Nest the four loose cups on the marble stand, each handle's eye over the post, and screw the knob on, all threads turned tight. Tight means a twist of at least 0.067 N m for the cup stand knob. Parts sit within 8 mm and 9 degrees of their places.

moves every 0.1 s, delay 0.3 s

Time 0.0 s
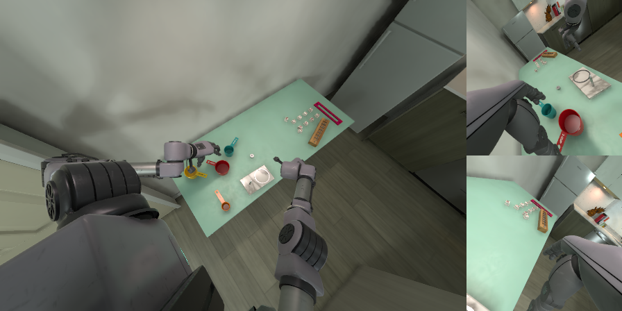C566 R577703320500600500581500559096t515488623i526605624m505606625r484606622l460602603e540610237 L467676323500600500419500441096t515512623i526395624m505394625r484394622l460398603e371611285

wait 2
Lr501511501l500502501
Lr504542494l505524507
Lr505562467l511553495
Lr503548448l512559467
Lr501520459l507536454
Lr500503479l501508467
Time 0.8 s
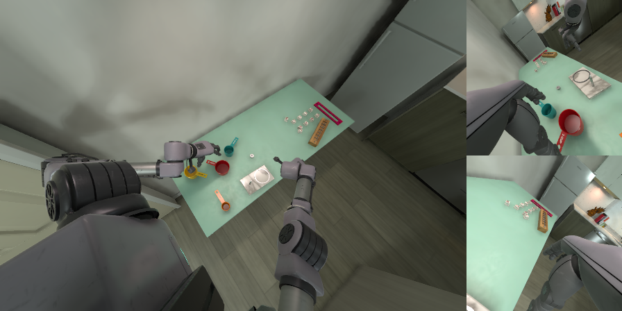C566 R577703320500600500581500559096t515488623i526605624m505606625r484606622l460602603e540610237 L467676323500600500419500441096t515512623i526395624m505394625r487426619l464415609e371611285

Lr500500492l499498486
Ll500499494
B497502494
B489507479
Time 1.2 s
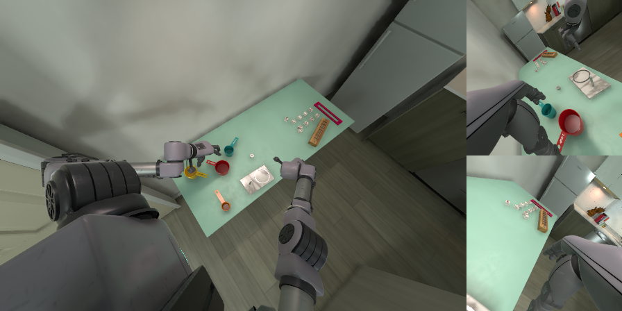C566 R577703320500600500581500559096t515488623i526605624m505606625r484606622l460602603e540610237 L467676323500600500419500441096t515512623i526395624m505394625r489460568l473462563e371611285

B480514461
B474518448
B473519447
B477515456
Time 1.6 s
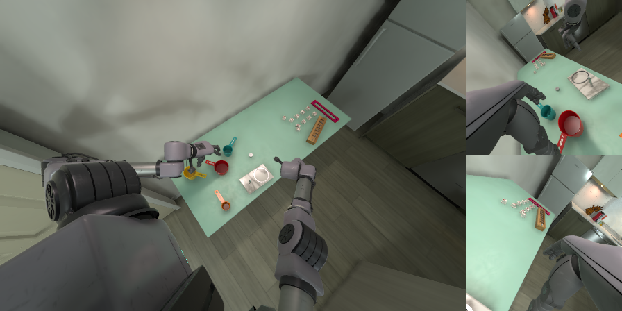C566 R582705315500600500583500556096t515488623i526605624m505606625r484606622l460602603e542612234 L473678323500600500417500444096t515512623i526395624m505394625r489460567l473463560e375613288

B487509475
B496503491
B500500499
B500500499
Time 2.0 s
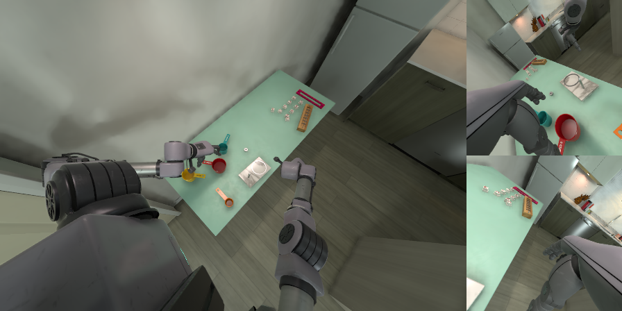C565 R582705322500600500582500558096t515488623i526605624m505606625r484606622l460602603e544611241 L472678328500600500418500442096t515512623i526395624m505394625r489460567l473463560e376612291

B498501496
B497502494
B496503493
B495503491
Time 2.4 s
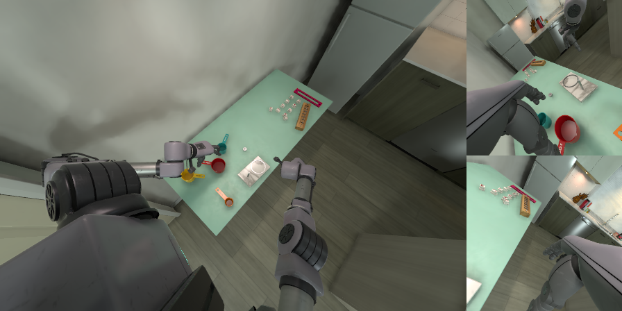C565 R582705324500600500581500559096t515488623i526605624m505606625r484606622l460602603e545611242 L473678328500600500419500441096t515512623i526395624m505394625r489460567l473463560e376612290

B494503489
B494504488
B494504488
B493505487
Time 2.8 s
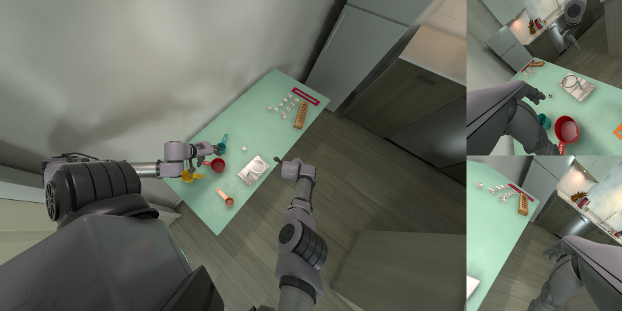C566 R581707317500600500581500559096t515488623i526605624m505606625r484606622l460602603e544614234 L472680320500600500419500441096t515512623i526395624m505394625r489460567l473463560e376615283

B492505485
B492505484
B492505484
B491506484
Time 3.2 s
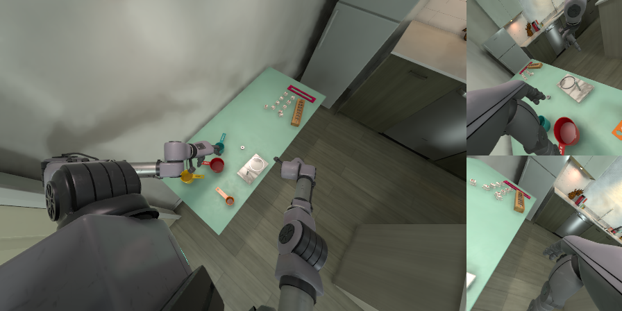C566 R582705320500600500581500559096t515488623i526605624m505606625r484606622l460602603e546611238 L472678323500600500419500441096t515512623i526395624m505394625r489460567l473463560e376612284

B491506483
B491506482
B491506482
B491506482
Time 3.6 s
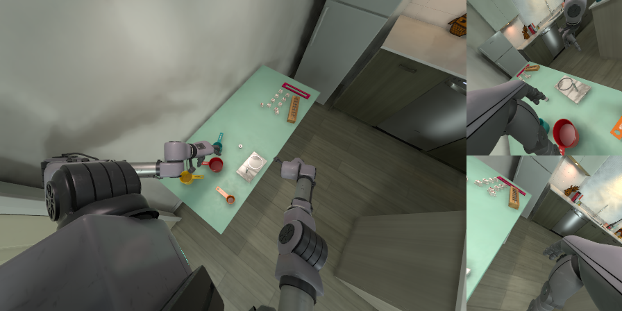C566 R580705318500600500582500558096t515488623i526605624m505606625r484606622l460602603e543611237 L471678324500600500418500443096t515512623i526395624m505394625r489460567l473463560e375612287

B491506482
B491506482
B491506483
B491505484
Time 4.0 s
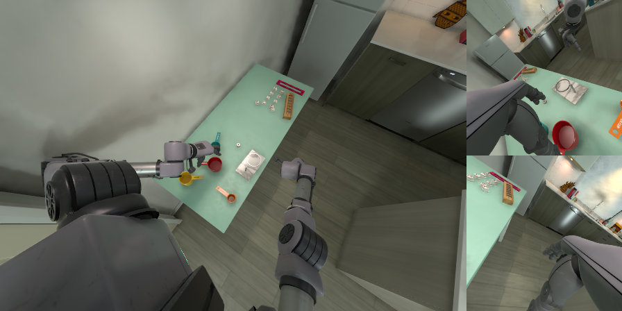C566 R579705322500600500581500558096t515488623i526605624m505606625r484606622l460602603e542611240 L470678326500600500419500442096t515512623i526395624m505394625r489460567l473463560e374612289

B492505484
B492505484
B493505486
B493505487
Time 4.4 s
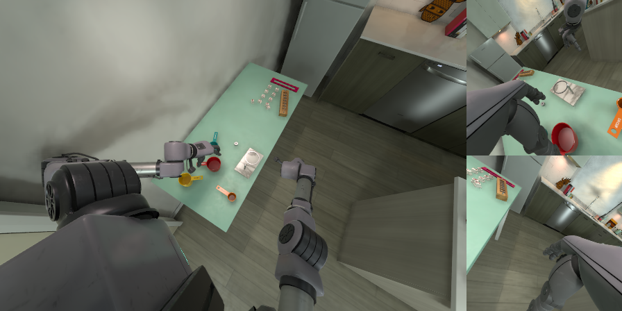C566 R580706319500600500581500558096t515488623i526605624m505606625r484606622l460602603e542613238 L471679324500600500418500442096t515512623i526395624m505394625r489460567l473463560e374614286

B493504487
B494504488
B495503490
B496503492
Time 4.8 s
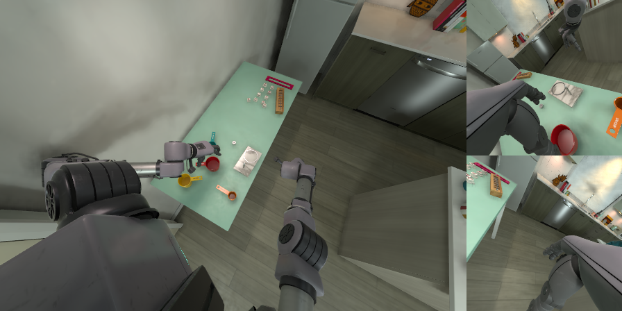C566 R581704318500600500581500559096t515488623i526605624m505606625r484606622l460602603e544611237 L472677322500600500419500441096t515512623i526395624m505394625r489460567l473463560e375612284

B496502493
B497502494
B498501496
B499501497
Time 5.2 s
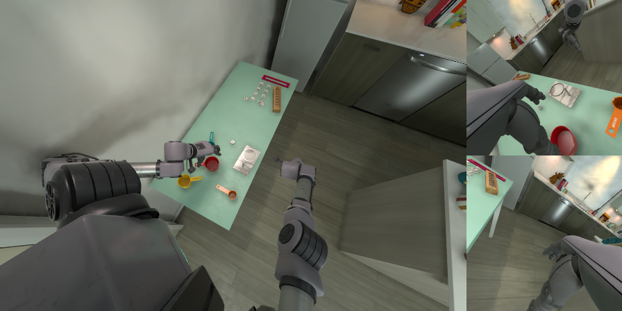C566 R579705319500600500581500559096t515488623i526605624m505606625r484606622l460602603e542612237 L470679323500600500419500441096t515512623i526395624m505394625r489460567l473463560e373613284

hold
hold
hold
hold
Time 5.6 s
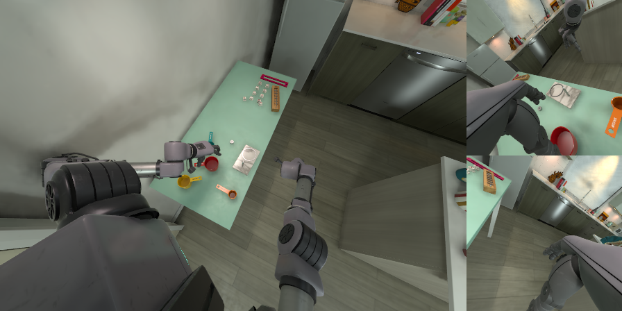C566 R578706322500600500581500559096t515488623i526605624m505606625r484606622l460602603e542612240 L469679326500600500419500441096t515512623i526395624m505394625r489460567l473463560e373613288

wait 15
L500507500500502500500
L500515501500505500500
L500522502500509500500
L499526504500514500500
L498527505500517500500
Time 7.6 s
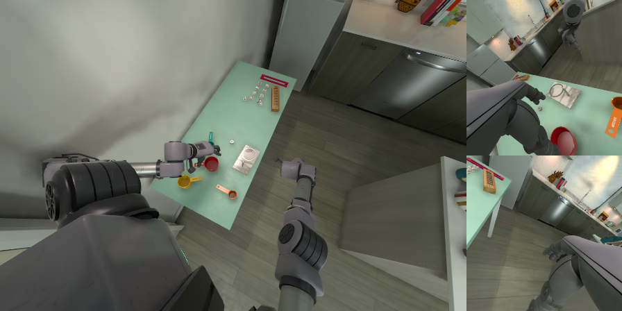C566 R578706322500600500581500559096t515488623i526605624m505606625r484606622l460602603e542612240 L469680326500600500418500442096t515512623i526395624m505394625r489460567l473463560e373614287

L498527506500519500500
L498527507500520500500
L498524508500519500500
L498522508500519500500
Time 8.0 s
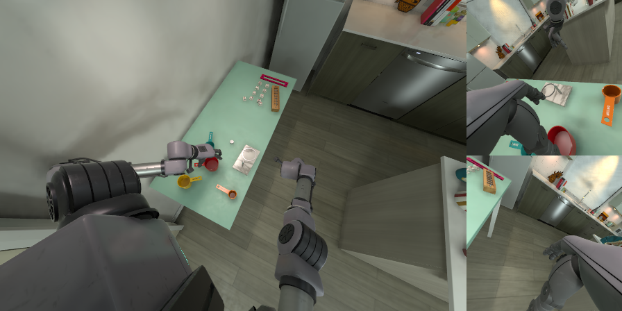C566 R578706322500600500581500559096t515488623i526605624m505606625r484606622l460602603e542612240 L469692328500600500408500462096t515512623i526395624m505394625r489460567l473463560e376619287

L497521508500520500500
L497519509500520500500
L497516509500520500500
L498515509500520500500
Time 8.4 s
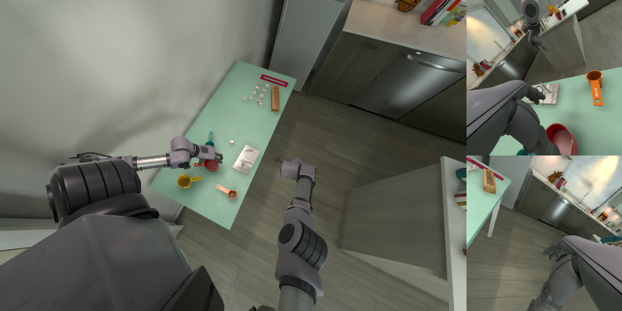C566 R578706322500600500581500559096t515488623i526605624m505606625r484606622l460602603e542612240 L468703331500600500401500490096t515512623i526395624m505394625r489460567l473463560e381621294

L498515508500520500500
L498514508500520500500
L498513507499520500500
L498512506499520500500
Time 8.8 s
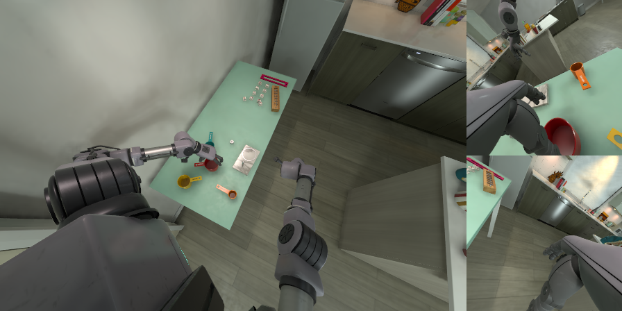C566 R578706322500600500581500559096t515488623i526605624m505606625r484606622l460602603e542612240 L467709335500600500401500515096t515512623i526395624m505394625r489460567l473463560e385623299

L498511506500520500500
L499510505501519501500
L499509503500518501500
L500507501500515500500
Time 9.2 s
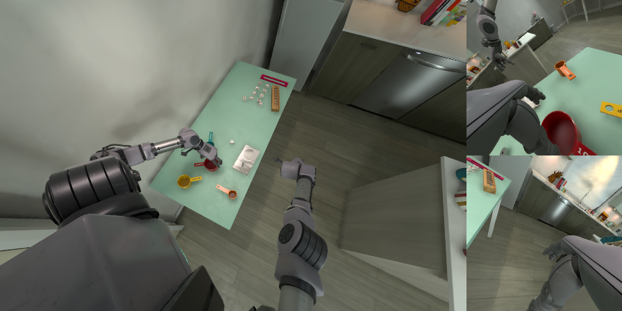C566 R578706322500600500581500559096t515488623i526605624m505606625r484606622l460602603e542612240 L466715338501600500410501544096t515512623i526395624m505394625r489460567l473463560e394628302

L500505501500511500500
L500503501500506501500
L500501500500502501500
hold
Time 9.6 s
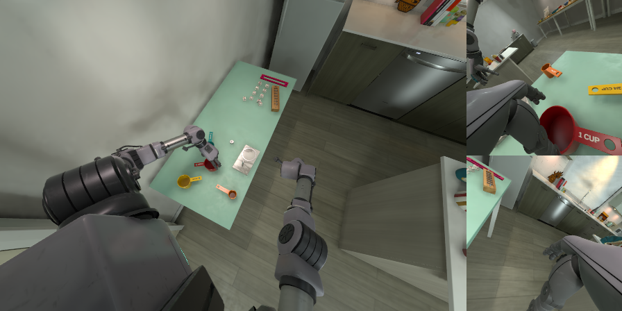C566 R578706322500600500581500559096t515488623i526605624m505606625r484606622l460602603e541612240 L466719339501600500426501567096t515512623i526395624m505394625r489460567l473463560e404634304

hold
L500507500500499500500
L501513500
L501515500500499500500
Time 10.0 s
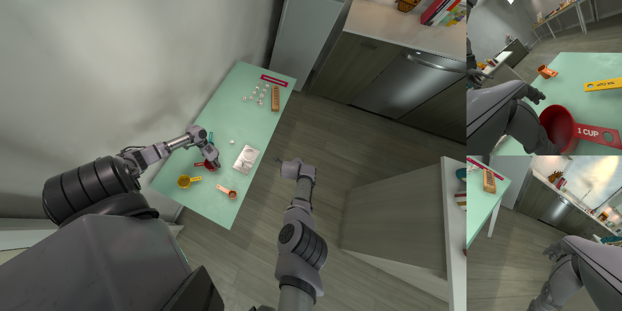C566 R578706322500600500581500559096t515488623i526605624m505606625r484606622l460602603e542612240 L466719339500600500428500569096t515512623i526395624m505394625r489460567l473463560e405635303

L500512501
L500509500
L500506500
hold
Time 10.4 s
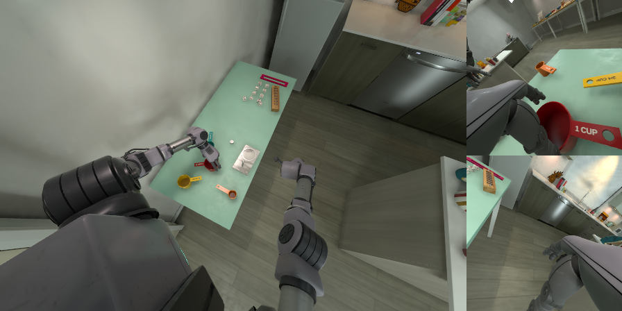C566 R579706322500600500581500559096t515488623i526605624m505606625r484606622l460602603e542612240 L466724339500600500427500569096t515512623i526395624m505394625r489460567l473463560e408637302

hold
L500500500
hold
Lt500498501i500501501m500502500
Lt500495501i500505501m500505500
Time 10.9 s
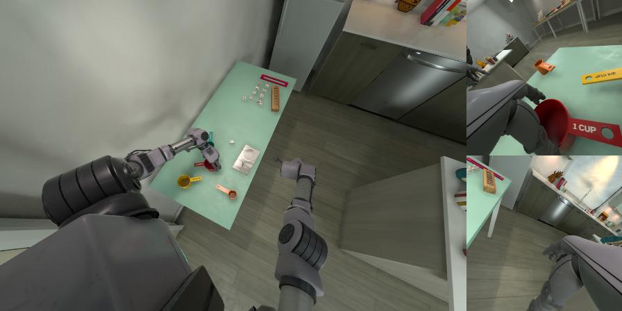C566 R578706322500600500581500559096t515488623i526605624m505606625r484606622l460602603e542612240 L466726339500600500427500569096t515512623i526395624m505394625r489460567l473463560e410638302

Lt500496501m500505500
Lt500496501i500503500m500505500
Lt500494500i500498499m500505500
Lt500498500i501493498m500505500
Lm500505500
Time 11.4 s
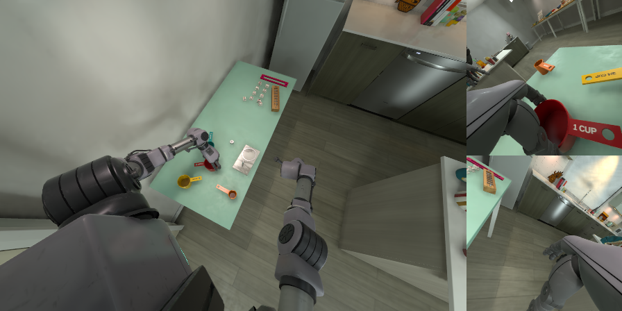C566 R578706322500600500581500559096t515488623i526605624m505606625r484606622l460602603e542612240 L466726339500600500427500569093t515508624i525402627m505399625r489460567l473463560e410638302

Lm500505500
Lm500501500
Lt500490502i500503501m500502500r500500499l500500499
Lt500482502i500506502m500505500r500500497l500500497
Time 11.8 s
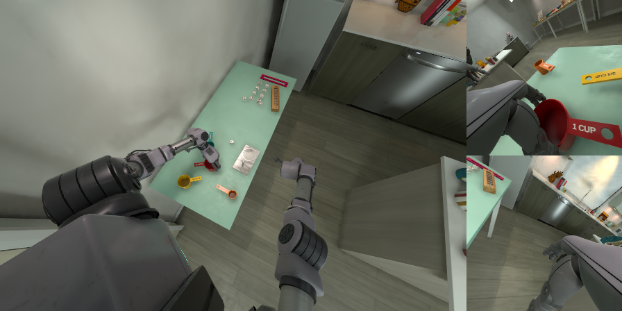C566 R578706322500600500581500559096t515488623i526605624m505606625r484606622l460602603e542612240 L466726339500600500427500569091t515507624i526397625m505405625r489460567l473463560e410638302

Lt500478502i499509502m500510500
Lt500482501m500513499r500500497l500500497
Lt501483501r500500497
Lr500500497l500500498
